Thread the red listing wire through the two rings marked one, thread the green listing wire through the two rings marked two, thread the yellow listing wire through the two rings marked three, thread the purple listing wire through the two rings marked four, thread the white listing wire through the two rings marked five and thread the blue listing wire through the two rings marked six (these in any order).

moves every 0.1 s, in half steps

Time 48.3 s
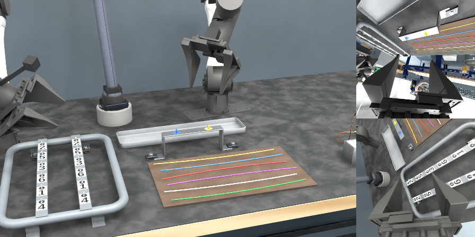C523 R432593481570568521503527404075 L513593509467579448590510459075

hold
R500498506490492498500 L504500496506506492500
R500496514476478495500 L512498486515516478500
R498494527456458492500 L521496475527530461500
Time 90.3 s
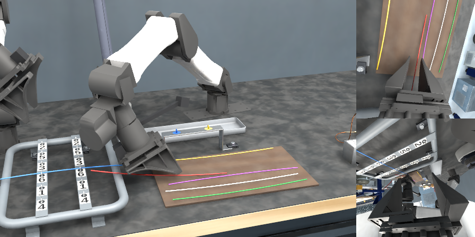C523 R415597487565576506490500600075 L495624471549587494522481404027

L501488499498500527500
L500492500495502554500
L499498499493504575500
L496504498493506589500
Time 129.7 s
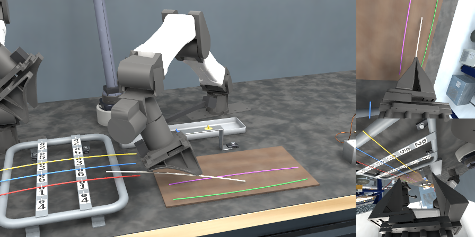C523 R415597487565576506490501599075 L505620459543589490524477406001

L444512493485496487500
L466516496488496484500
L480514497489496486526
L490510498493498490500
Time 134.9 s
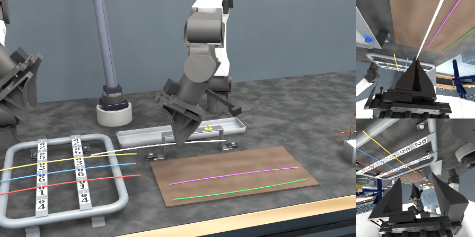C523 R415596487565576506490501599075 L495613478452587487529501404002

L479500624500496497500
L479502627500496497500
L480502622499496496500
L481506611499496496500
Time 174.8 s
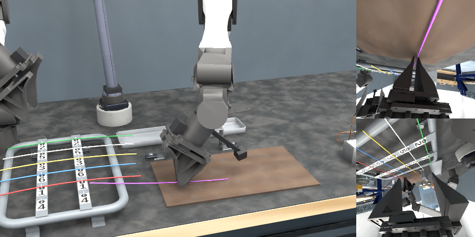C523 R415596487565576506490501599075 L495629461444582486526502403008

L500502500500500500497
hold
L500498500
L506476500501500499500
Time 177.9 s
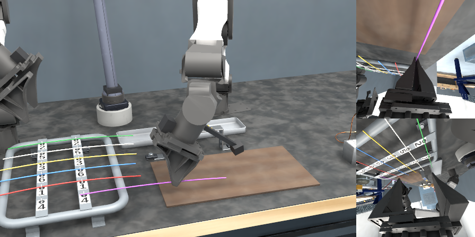C523 R415596487565576506490501599075 L492623451450586489525501403002

L483502497
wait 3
L501504501
hold
L501502501
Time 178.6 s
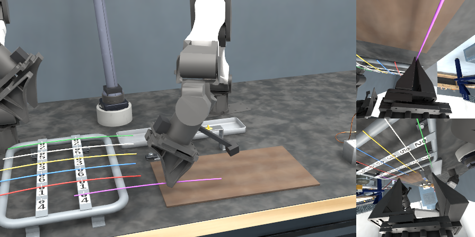C523 R415596487565576506490501599075 L490623451450586489524501403002

hold
L490502501500496500500
L475502499499494499500
L462500495
L455498487499498501500
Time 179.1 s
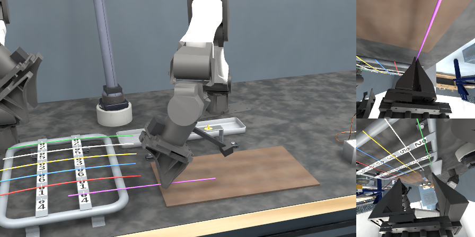C523 R415596487565576506490501599075 L486624451451586487527501404002

L455500484499498501500
L461502487
L473502492
hold
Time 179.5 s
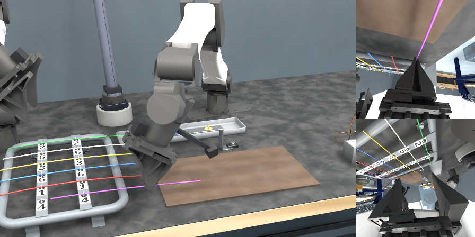C523 R415596487565576506490501599075 L479623448450585486527500404002

hold
hold
L494502500
L487500498
L483500497
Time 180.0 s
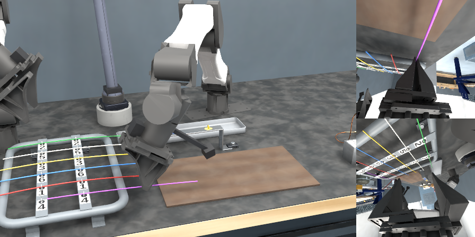C523 R415596487565576506490501599075 L477623448450585486527500404002

L479502498
L476502498
L476502498
L482502498
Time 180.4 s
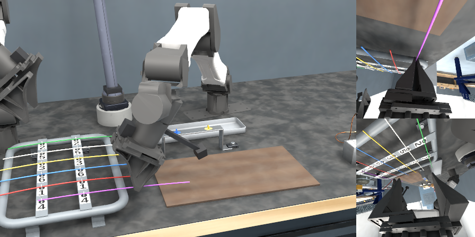C523 R415596487565576506490501599075 L473623447450585486527500404002

hold
L499502501
hold
L501504501501498499528
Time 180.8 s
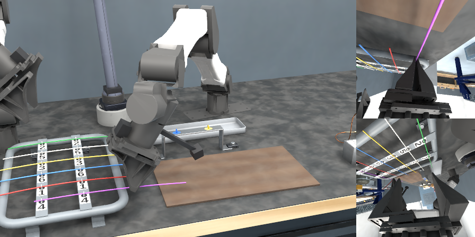C523 R415596487565576506490501599075 L471623447450585486527500404002

hold
hold
L501504501501500499500
L508504503
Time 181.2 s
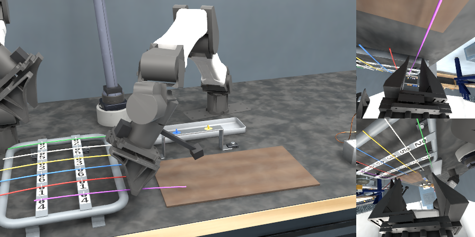C523 R415596487565576506490501599075 L472623447450585486528500404030

L539504513
L571506524
L595506526501502501500
L595508526500502503500
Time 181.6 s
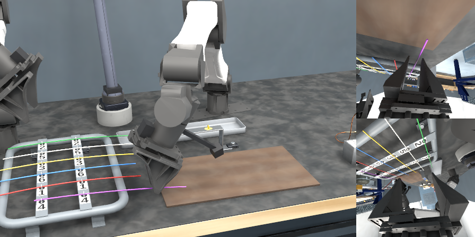C523 R415596487565576506490501599075 L485625451450586488527502404030

L573508519
L546506511499500501497
hold
L506500500499502501497
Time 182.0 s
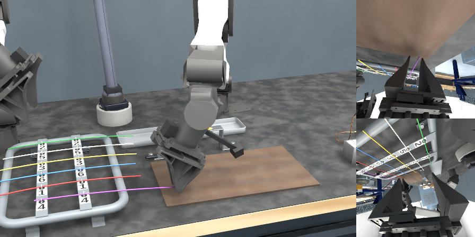C523 R415596487565576506490501599075 L493626453450586488528502404025

hold
L497496500499502501497
L497496500499500501500
L499498499499500501497
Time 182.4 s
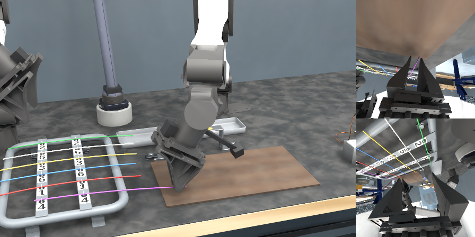C523 R415596487565576506490501599075 L493626453450586488527502404019

L499498499
L497498500499500501497
hold
L499496499499500501497
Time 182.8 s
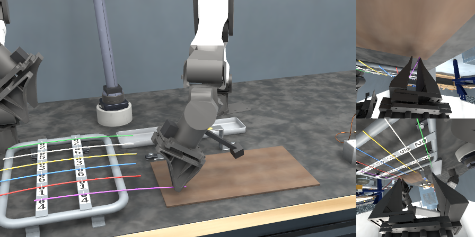C523 R415596487565576506490501599075 L493627454450586487527502404013

hold
L497496497499500501497
hold
L497496497499500501497
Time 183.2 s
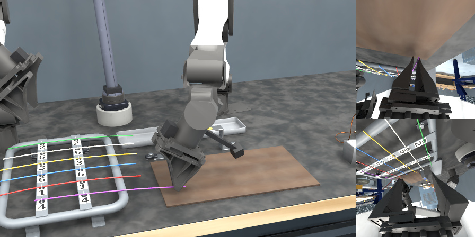C523 R415596487565576506490501599075 L493627454450586487527502404004

hold
L497496497499500501497
hold
L494494497
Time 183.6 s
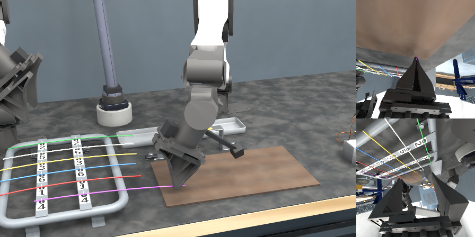C523 R415596487565576506490501599075 L493627454450586487527502404000

L476492492
L451490486
L424492481
L409492479
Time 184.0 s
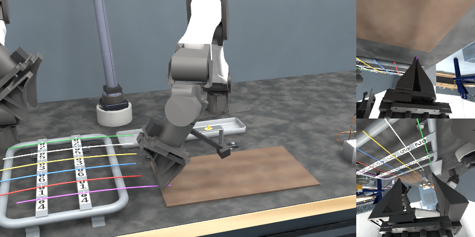C523 R415596487565576506490501599075 L483625450449585487527501404000

L414494482
L431494485
L458498493
hold
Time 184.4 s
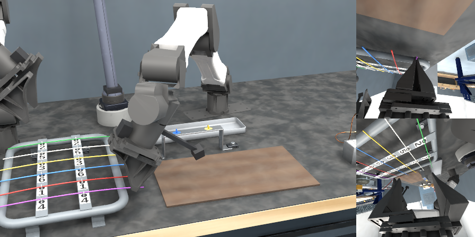C523 R415596487565576506490501599075 L472624448450585487527501404000

hold
hold
L500500500500500500520
hold
hold
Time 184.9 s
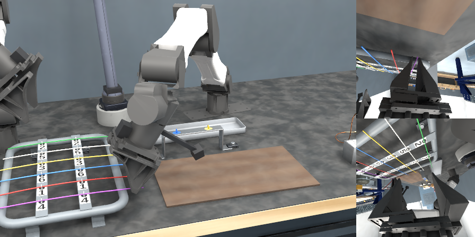C523 R415596487565576506490501599075 L472624448450585487527501404021

hold
L501498501
L511478506
L526456514500500500540
L550442524500500500540
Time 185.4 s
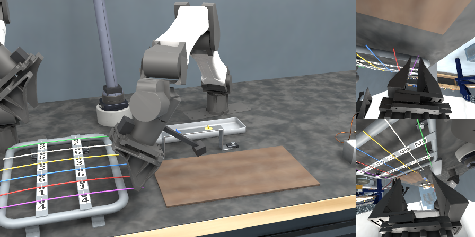C523 R415596487565576506490501599075 L474620449450586487527501404027

L570440536501502501540
L585442549501502501526
L590442558
L597442563
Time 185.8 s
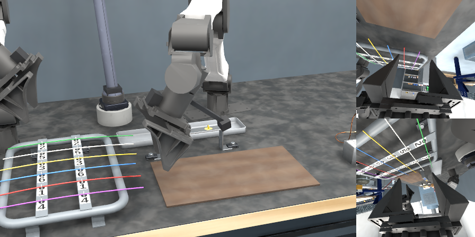C523 R415596487565576506490501599075 L489610456450585487527501404075

L598444561501500501500
L583452554
L562462540
L535476525
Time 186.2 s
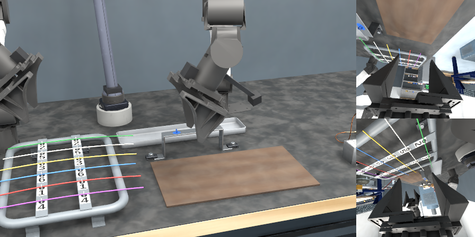C523 R415596487565576506490501599075 L505601466450585487527501404075

hold
L503496506
hold
hold
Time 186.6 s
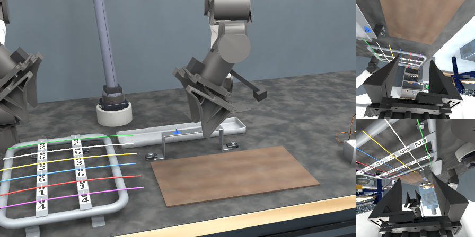C523 R415596487565576506490501599075 L507600467450585487527501404075

hold
hold
hold
hold
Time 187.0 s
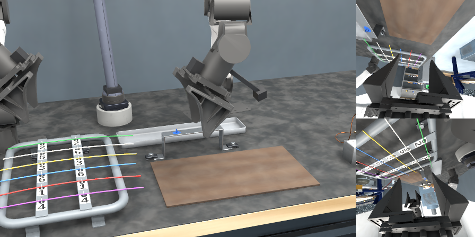C523 R415596487565576506490501599075 L507600467450585487527501404075

hold
hold
hold
hold
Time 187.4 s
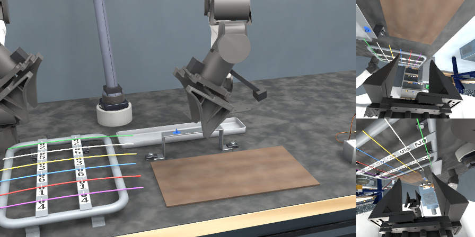C523 R415596487565576506490501599075 L507600467450585487527501404075

done
